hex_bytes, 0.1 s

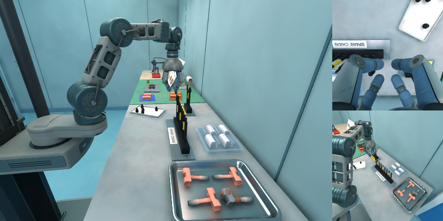R 33 227 840, 1 100 0, 66 -1 75, 28, tips 0 -24 158, 24 0 158, 0 24 157, -24 0 158. Base. Camera 435, 0 40 92, 100 0 0

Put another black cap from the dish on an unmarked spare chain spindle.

93885184C800800800D26800800800800800800800800800800800800800800800
